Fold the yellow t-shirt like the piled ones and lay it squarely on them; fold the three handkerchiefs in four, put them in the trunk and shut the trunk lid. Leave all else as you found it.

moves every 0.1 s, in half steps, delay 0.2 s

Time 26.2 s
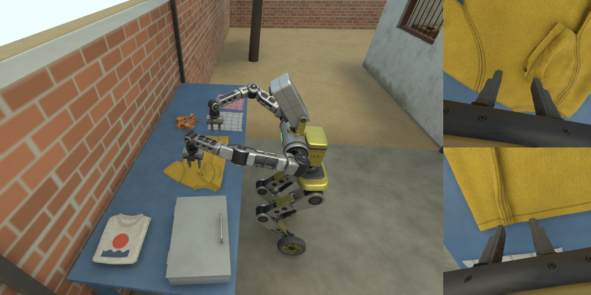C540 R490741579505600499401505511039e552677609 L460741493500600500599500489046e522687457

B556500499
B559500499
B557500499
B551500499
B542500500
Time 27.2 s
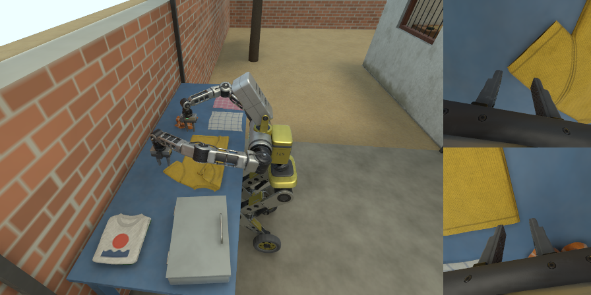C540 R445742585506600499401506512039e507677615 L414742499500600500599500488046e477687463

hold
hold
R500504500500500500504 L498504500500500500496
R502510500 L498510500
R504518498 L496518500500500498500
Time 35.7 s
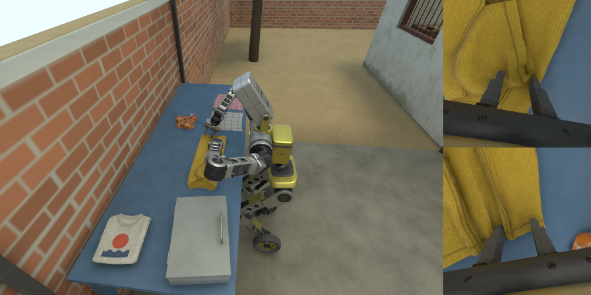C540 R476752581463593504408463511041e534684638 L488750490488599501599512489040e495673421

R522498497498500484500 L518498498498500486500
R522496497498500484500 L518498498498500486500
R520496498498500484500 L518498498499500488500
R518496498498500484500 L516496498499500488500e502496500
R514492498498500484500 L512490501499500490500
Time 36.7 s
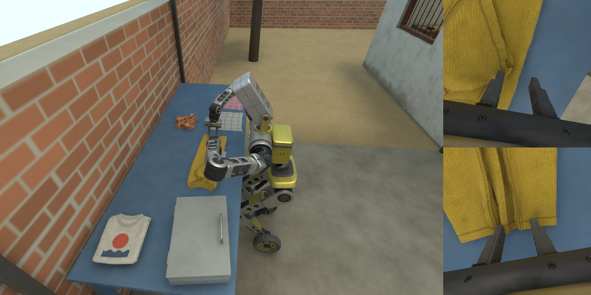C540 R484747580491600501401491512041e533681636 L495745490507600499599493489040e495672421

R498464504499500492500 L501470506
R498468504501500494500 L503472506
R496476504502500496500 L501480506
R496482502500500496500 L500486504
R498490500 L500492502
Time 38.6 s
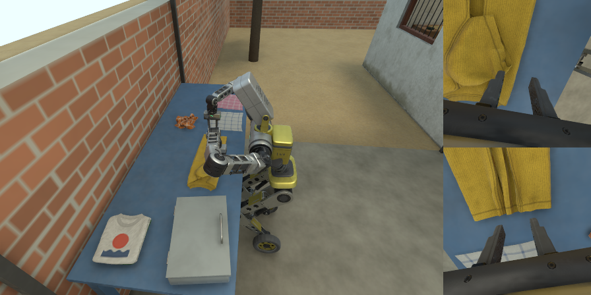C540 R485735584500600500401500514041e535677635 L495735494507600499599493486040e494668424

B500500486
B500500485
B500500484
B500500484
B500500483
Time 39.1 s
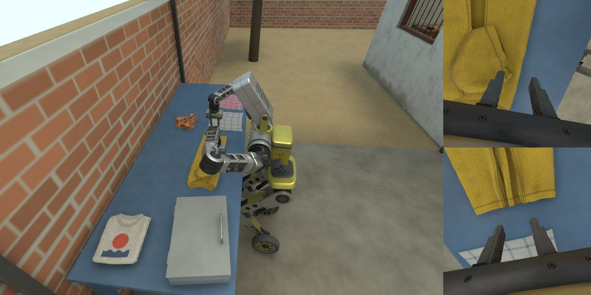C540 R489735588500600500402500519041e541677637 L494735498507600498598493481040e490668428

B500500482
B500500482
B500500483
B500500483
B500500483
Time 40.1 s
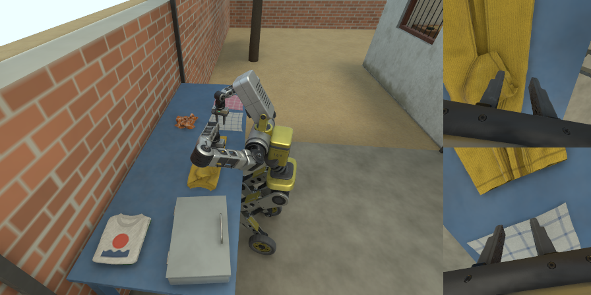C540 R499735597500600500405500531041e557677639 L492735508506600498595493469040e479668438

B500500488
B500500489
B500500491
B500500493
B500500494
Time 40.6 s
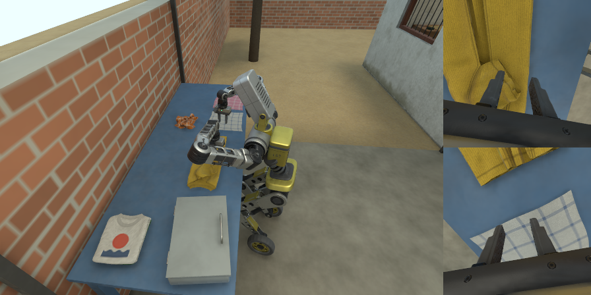C540 R503735601500600500407500536041e563677640 L492735511506600497593493464040e476668443

B500500495
hold
hold
hold
hold
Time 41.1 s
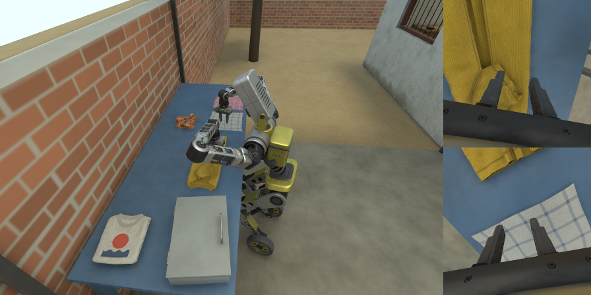C540 R504735602500600500407500538041e566677640 L492735513506600497592493463040e474668445

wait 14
R494500500500504500503 L500500500500494500504
R486500502500508500500 L501500502500488500500
R475500502500514500500 L502500504500480500500
R468500502500518500500 L504500505499474503500
R464500502500522500500 L503500507499470503500
R463500500500524500500 L505500511501468502500
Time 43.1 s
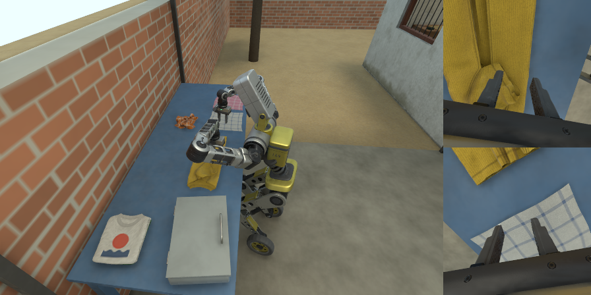C540 R502735602500600500410500543044e563676639 L492735513506600498595493471044e475668445

R463502500500524500500 L504502516501466502500
R465502499501524502500 L506502519498466501500e504480524
R465500499501524502500 L505500524498466501500
R466500497500524500500 L506500526501464502500
R467502494500524500500 L508502529501464502500
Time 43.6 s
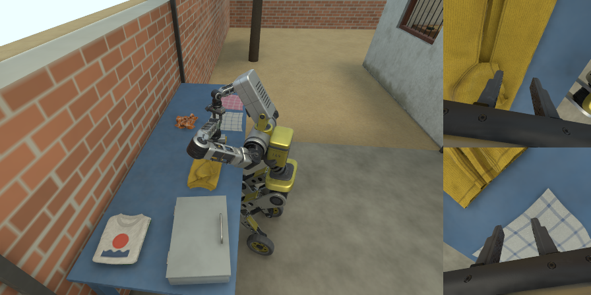C540 R492736602500600500421500562044e555674636 L493736517505600499600495501044e475664449

R470502495500524500500 L507502532501466502500
R472502494500524500500 L507502534499466503500
R474502494500524500500 L508504536498466501500
R475502493501524502500e481490484 L508504540500466500500e508482546
R477502492501524502500 L509504542501466502500
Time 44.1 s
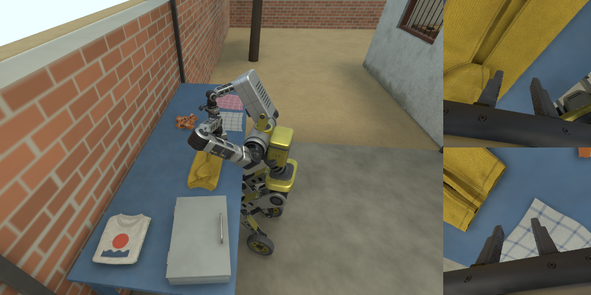C540 R483736601501600500437501578044e548673632 L495736525503600500594497533044e476660458

R478500489500524500500 L509502542501466502500
R480504489500524500500 L509504544501466502500
R483504490500524500500 L508504546501466502500
R485504489500522500500 L509504548499466503500
R487504488500524500500 L509504548499466503500
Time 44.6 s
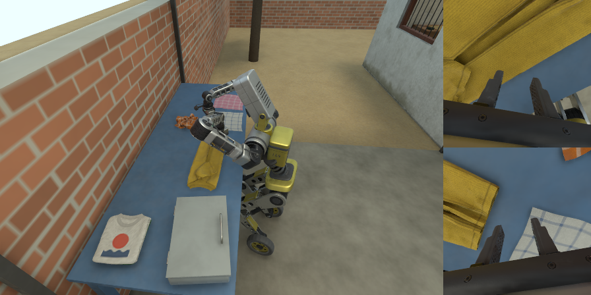C540 R477736599500600500457500590044e542672628 L498737536502600500579498561044e478656471

R488504487500524500500 L510506550501466502500e521488552
R490502487501524502500 L510506550501466502500
R492504486498524501500 L510506550500466500500
R493508483496524502500 L511508554498466501500
R495514483496522500500 L512514560494466502500
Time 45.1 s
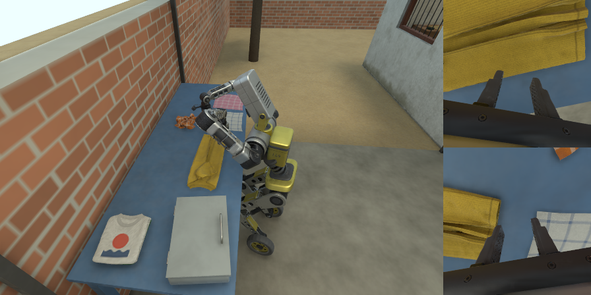C540 R474737595500600500478500598044e538671625 L500738549500600500555500583044e483653486

R497522477494522500500 L514522570493468503500e533516581
R494528474493522499500 L514526576494468502500
R496532474493520499500 L513528575494472502500e520544576
R496530476494518500500 L511526565494476502500e504558563
R499526481494514500500 L509520553496482502500e499554546
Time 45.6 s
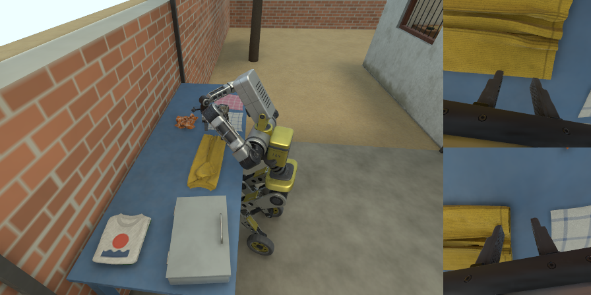C540 R472742590500600495499505600044e535673624 L504743567499600495527505596044e491657506

R499518487496510502500 L506514536498488501500e500542530
R500508494498506501500 L503508518501494502500e500522515
L500502506501498502500
hold
L500500500
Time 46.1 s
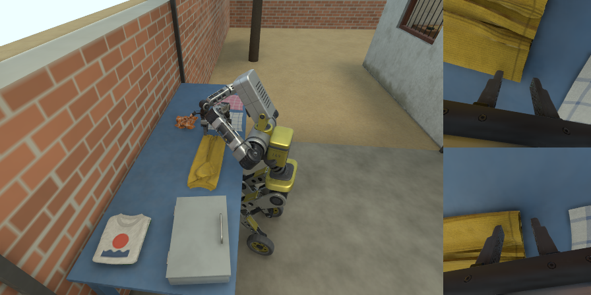C540 R472748586499600491511509599044e534675624 L506748579499600491512509599044e491669517

hold
R499504498 L500504500
R499510498 L499510498e489514500
R498518501 L499518498e485522500
R498522501 L499522498e487522501
R498524501 L502522499
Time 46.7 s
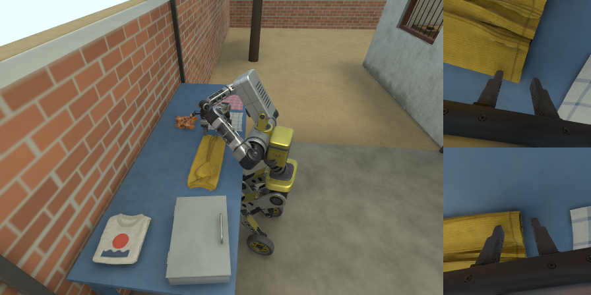C540 R471749585499600491511509599044e533675623 L506749579499600491511509599044e491671517

R497522499 L500522500
R499518498 L499518498
R500512500 L499514498
R500506500
hold
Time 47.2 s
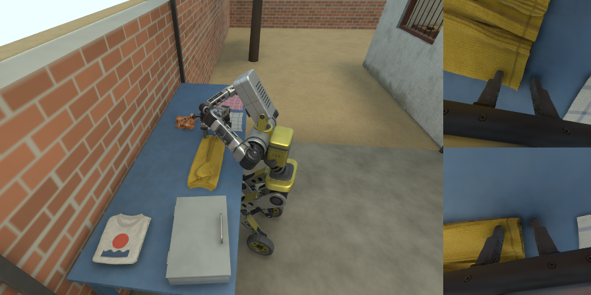C540 R471754585499600491511509599044e532678623 L506754579499600491511509599044e489675518

hold
hold
R500506500500500500460 L500504500500500500460
R500506500500500500460 L500504500500500500460
R500506500500500500464 L500504500500500500464
hold
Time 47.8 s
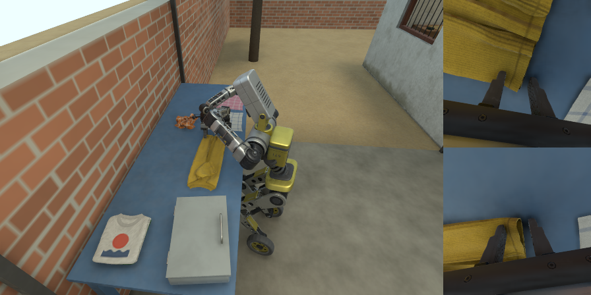C540 R471755585499600491511509599021e532678623 L506755579499600492511508599021e488675518

R502506504
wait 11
R500496504499500498500 L500496500497500499500
R499484503 L499484498
R496468500e504482494 L498468496
R494456496498500501500e507478495 L500456496498500501500
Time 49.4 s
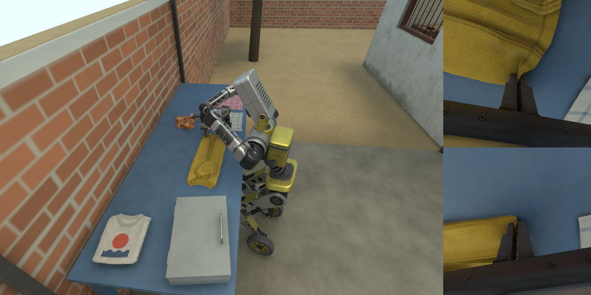C540 R471754585499600491511509599004e532678623 L506754579499600491511509599003e489675518

R493450492494500500500e505480496 L501450491496500500500
R491448489492500501500e505484496 L498448490494500500500
R491448482492500501500 L498448484492500501500
R492448480492500501500 L496448480490500502500
R491448478487500501500 L497448477487500501500
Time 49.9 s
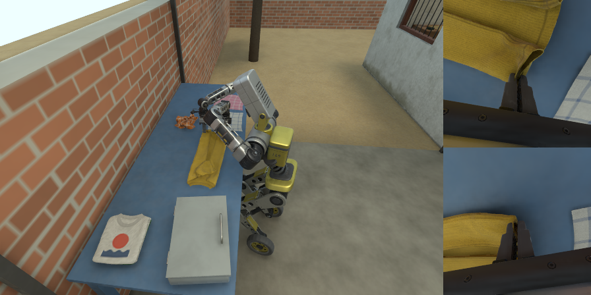C540 R469743584499599487511513598004e533673622 L505743577499599488511512599003e489670516

R489450474486500502500 L498452473486500502500e513476495
R490454470486500502500 L496454469484500502500e513474495
R488454466486500502500 L495454466484500502500e510478492
R487456462484500502500 L496456463484500502500
R488458460484500502500 L497458460486500502500
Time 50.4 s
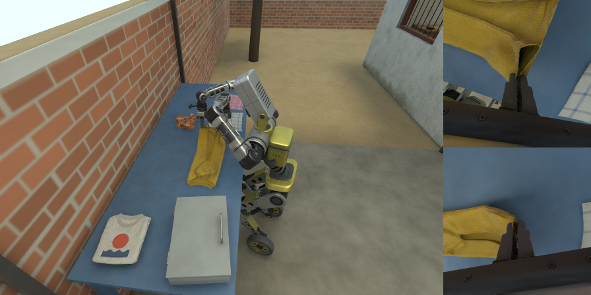C540 R467729577497597476511524596004e533671621 L505729570497597477511524597003e492663513

R491460456487500501500 L496460458487500501500
R494464453489500500500 L494462455489500500500
R493466451492500501500 L493464451492500501500
R494466448 L495468450
R495470446500500500500 L494470448500500500500e490472448
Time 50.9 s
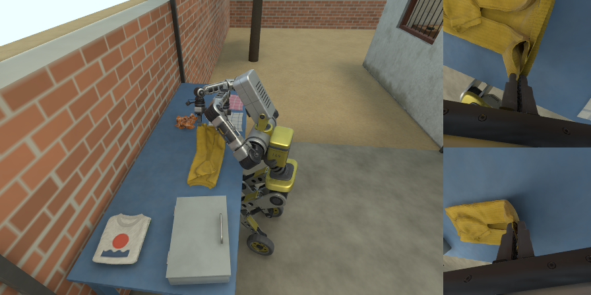C540 R464718566496593464511536593004e531669617 L503718559496594465511535593003e492658508

R494472444504500500500 L493474447504500498500
R492476443513500499500 L492476445512500497500
R494480442519500499500 L494478442518500497500
R493482440525500498500 L493482440524500496500
R493484440527500498500 L493486440526500496500
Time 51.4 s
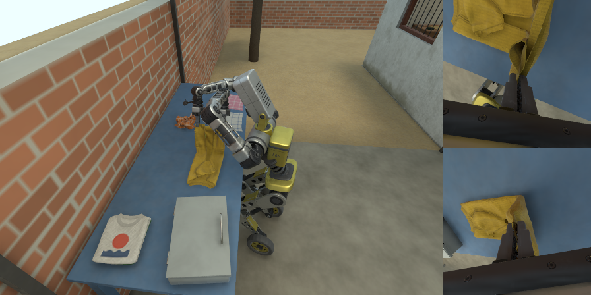C540 R462710551497594467511533594004e525664607 L501710545496595468511532594003e488651492

R494490442529500497500 L492488445529500497500
R494494448529500497500 L495492450527500498500e491508398
R495496461523500497500 L497496462523500497500e496510417
R497498471517500499500 L498498473516500498500
L497498488508500499500
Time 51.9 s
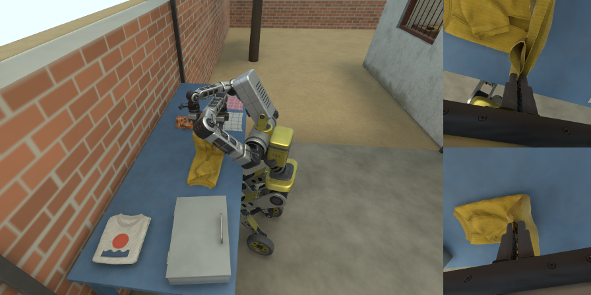C540 R460706536499600492511508599004e519659582 L500706530499600492512508599003e482651464

R500500496504500498500 L498500496
hold
R500500500
hold
hold
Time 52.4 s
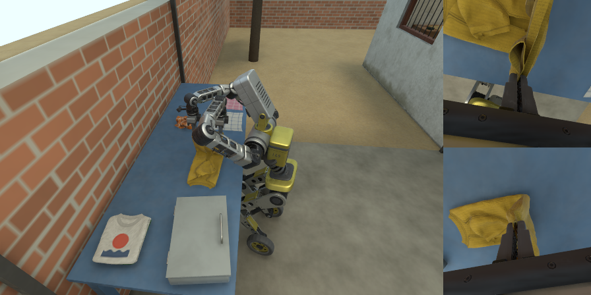C540 R460706532500600500511500599004e518659574 L499706526500600500512500599003e482653456

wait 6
R499500503 B500500502
R500500504 L501500502 B500500504
B500500505
R502500506500502500500 L501498504502502499500 B500500507
R501500508 L500500506 B500500509
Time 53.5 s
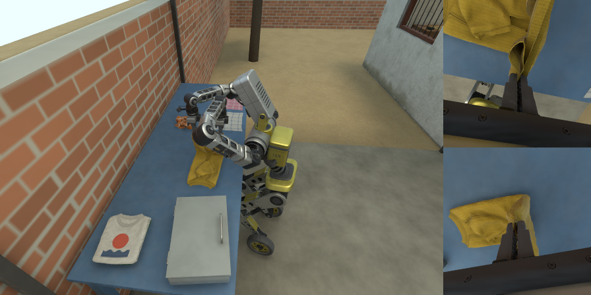C540 R460706531500600500511500599004e517659574 L499706526500600500511500599003e482653456

R502500510500504500500 L501500508500504500500 B500500510
R502500512 L501500508 B500500512
R502500516500504500500 L502500510500504500500 B500500514
R502500518502504499500 L502500512500506500500 B500500515
R503500520502506499500 L503500514500506500500 B500500516
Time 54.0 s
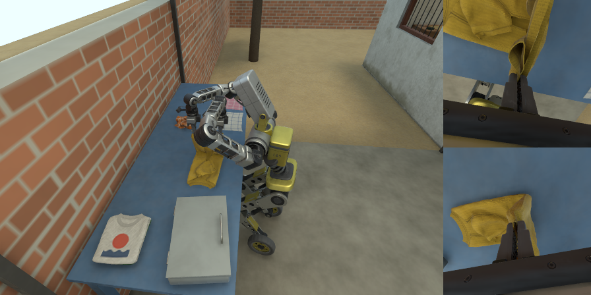C540 R460706530500600499510501600004e516659575 L499706525500600500509500600003e484653454

R504500524501506502500 L503500514500506500500 B500500518
R504500526500506500500 L503500516502506499500 B500500519
R504500526500506500500e510488520 L503500518502506499500 B500500520
R504500528500508500500 L501500518500508500500 B500500521
R505500532500508500500 L503500518500508500500 B500500522
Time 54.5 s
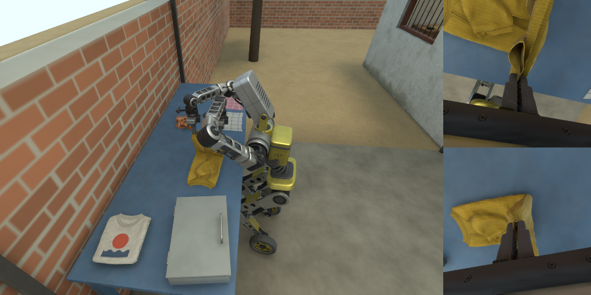C540 R460706529500600500508500600004e513657577 L499706524500600500509500600003e487653453

R504500532500508500500 L503500520500508500500 B500500523
R504500534500508500500 L503498522500508500500 B500500523
R505500534502510500500 L503500524500510500500 B500500524
R505500536502510500500 L503500524500510500500 B500500524
R505498536500510500500 L504500522502510500500 B500500524
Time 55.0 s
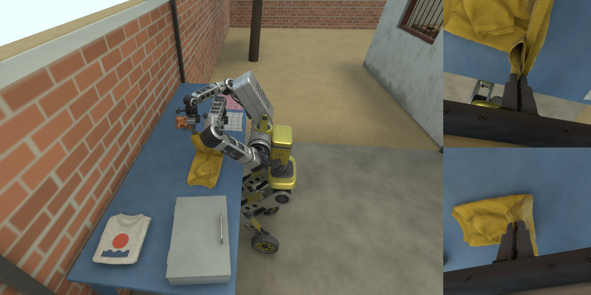C540 R459706528500600500508500600004e511655579 L499706524500600500508500600003e491652452

R506498537500510500500 L504500524502510500500 B500500524
R506500538500508500500 L504500524500510500500 B500500525
R505502538500508500500 L503500524500508500500 B500500525
R504500538500510500500 L503500524500508500500e503494524 B500500524
R505500538502510500500 L504500524500510500500 B500500523
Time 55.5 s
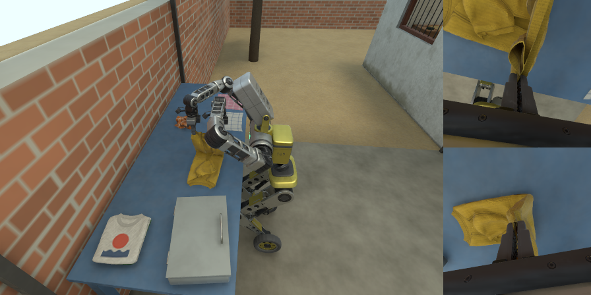C540 R459706528500600500508500600004e507654582 L499706523500600500508500600003e496653451

R507500538502510500500 L504500524500510500500 B500500523
R506500536500510500500 L503500524502510500500 B500500522
R505500534500510500500 L503500524502510500500 B500500521
R505500534500508500500 L504500522500508500500 B500500520
R504498534500508500500 L504500520500508500500 B500500520
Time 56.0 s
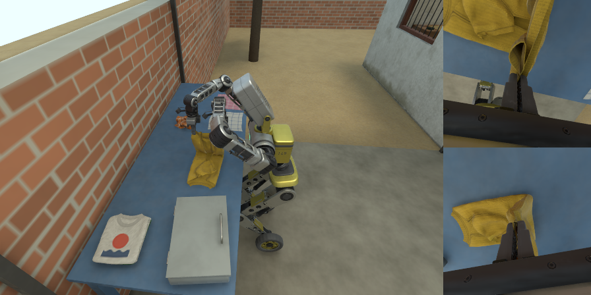C540 R460706528500600500509500600004e504653585 L499706524500600500509500600003e501652451

R504498532500508500500 L504500520500508500500 B500500519
R505500528502508498500 L502500520500508500500 B500500517
R505502528502508498500e513494519 L503500518500508500500 B500500515
R505500528500506500500 L503500516500508500500 B500500514
R503498524500506500500 L503500516500506500500 B500500513
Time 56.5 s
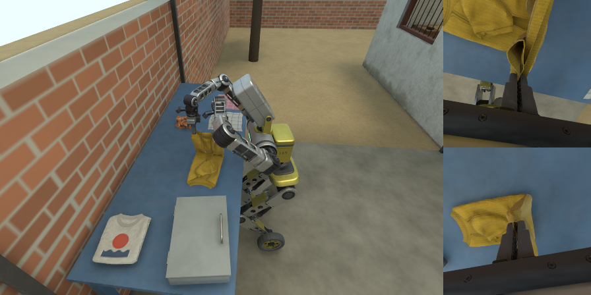C540 R460706529501600500509500600004e501652588 L499706524500600500509500600003e504653452

R502500522500506500500 L501500514500506500500 B500500511
R503500518500506500500 L501500512 B500500509
R503500516 L503500510502504500500 B500500508
R503500514502504500500 L503500510502504500500 B500500506
R503500512 L501500508500504500500 B500500504
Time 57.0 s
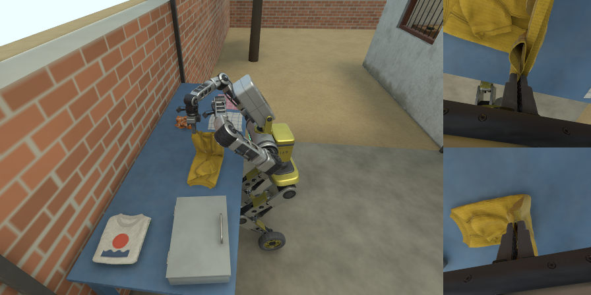C540 R460706531500600500511500599004e501652590 L499706525500600500510500599003e506653454

R501500510500502500500 L501500506
R501500508 L500500504500502500500 B500500501
R501500506500502500500 L500500504
hold
R500500504
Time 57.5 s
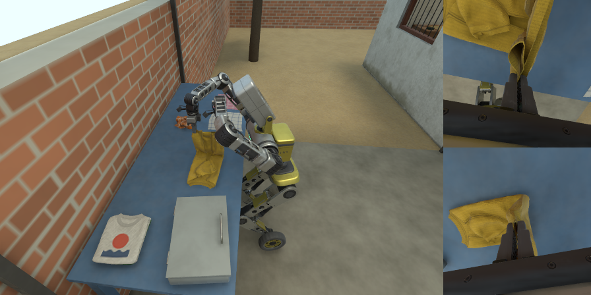C540 R460706532500600500512500599004e501652592 L499706526500600500512500599003e507653454

hold
hold
hold
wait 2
R499500492 L499500492502500500500
R496500479502500500500 L498500482
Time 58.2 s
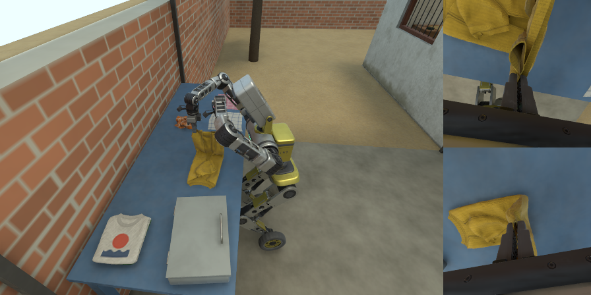C540 R460706533500600500512500599004e501652592 L499706526500600500512500599003e507653455

R496500467 L496500467504500498500
R494502459504500500500 L494500459506500499500
R493504453504500500500 L493504453506502499500
R492506449504502500500 L492506449506502499500
R492508449504502498500 L492508449506500499500
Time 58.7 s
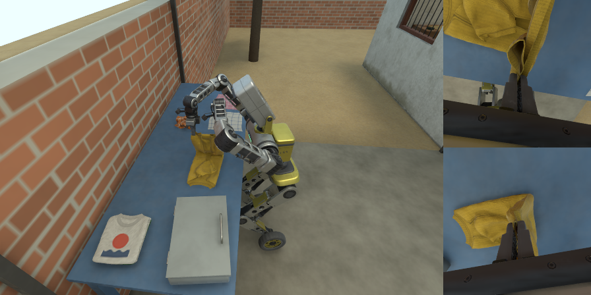C540 R459706525500600502512498599004e499651586 L498706519500600504512496599003e507655447

R492510449 L492510449508502499500
R492514449504500500500 L492512449508502499500e513518439
R491516451504502500500 L492514449506502499500
R493518453504502500500 L493518451506500499500
R493520455 L493522453506500499500
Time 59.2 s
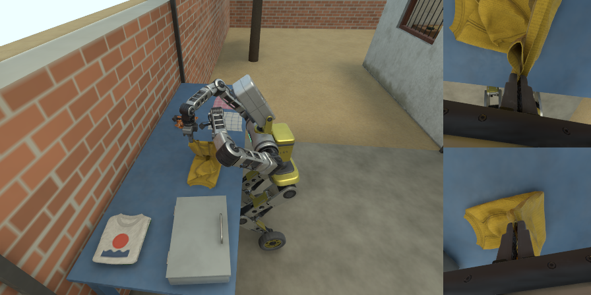C540 R457709511501600506513494599004e495653571 L496709505502599511513489599003e508660430

R493522455504502500500 L493522455506502499500
R493524455 L493524457506502501500
R495528457504500500500 L493526457506502501500
R494528461502500500500 L494528459504502498500
R494530463502502498500 L494530461504500498500
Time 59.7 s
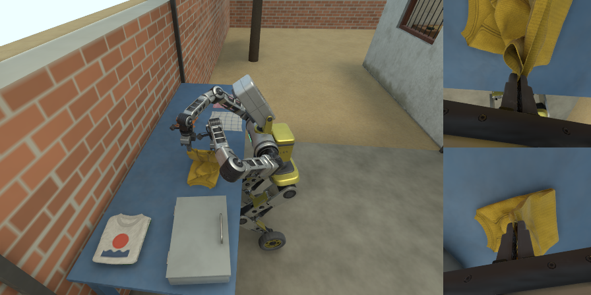C540 R455715499501600509515491599004e492657557 L494715493502599516514484598003e512667416

R494532465 L494532465504500498500
R494536465504500500500 L496534467506502499500
R493536469 L495536469e522526468
R495538471502502500500 L495538469504500500500e523520472
R495538473 L495538473504500500500e519524476
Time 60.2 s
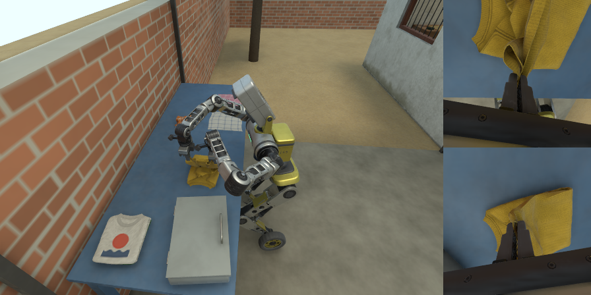C540 R453724489502599512515488598004e490665545 L492724483503598521515479596003e517676406

R497540475502500500500 L497540475
R496542479 L496540477502500498500
R498542482502500500500e494536479 L496542481504500498500
R498542484 L498544484
R498544486 L499544488502502500500
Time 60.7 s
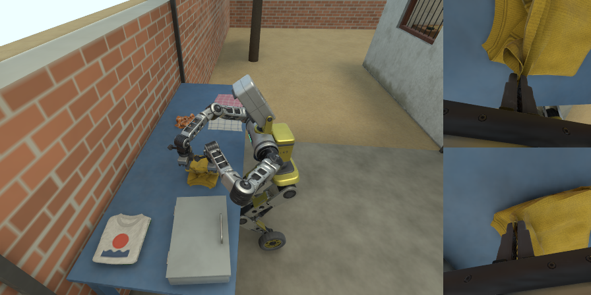C540 R452735483502599513516487598004e490673537 L491734476504597524515476596003e522683399

R497544490e491534491 L499542490
R499542494e489532495 L499540492
R500538496502502500500 L499538494
R500528498 L500530498
R500520500 L500520500502500500500
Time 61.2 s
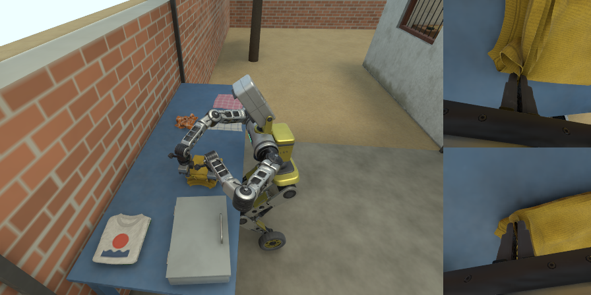C540 R452746480502599513516487598004e488682534 L491746473504597525516475595003e523689396

R498510500 L500510500
R500504500
hold
hold
R498500496498500500540 L498500496498500500540
